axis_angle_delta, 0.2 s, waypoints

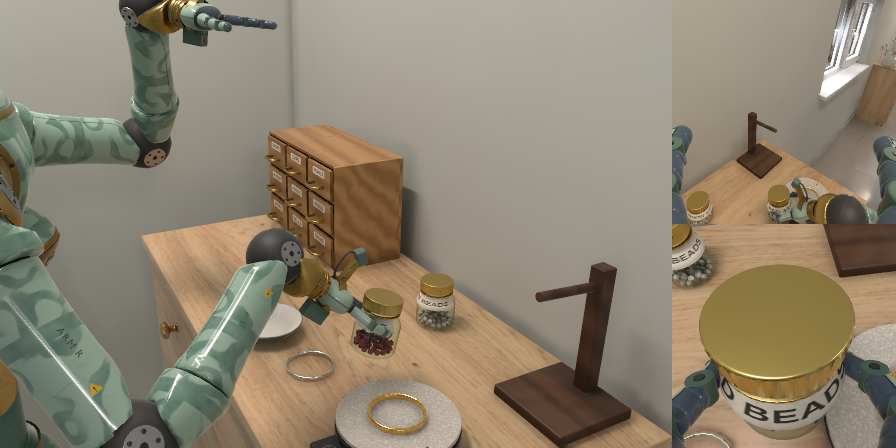R 474 -179 104, 75 -5 -66, -7 -100 0, 51, tips 0 -32 96, 0 30 97. L 385 -3 461, 58 -81 -12, -81 -58 4, 83, tips 0 50 96, 0 -49 97. Camera 107 -806 520, 42 83 -36, 89 -45 0

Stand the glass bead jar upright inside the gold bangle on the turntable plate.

right position: -2.7 -8.6 0.5; rotation: 0.00 0.01 -1.00 7.0; gripper: 3.6; thumb: 0.0 3.3 -1.0; index: 0.0 -4.5 -2.3
left position: 0.0 0.0 0.0
